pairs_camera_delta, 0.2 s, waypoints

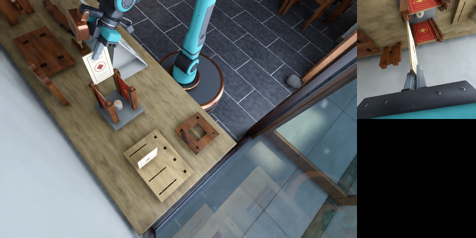R -297 -225 696, -53 67 52, 67 71 -22, 3. Camera 919, 12 -41 -90

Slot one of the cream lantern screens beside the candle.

position x=-1 y=+3 z=+7 grip=-3
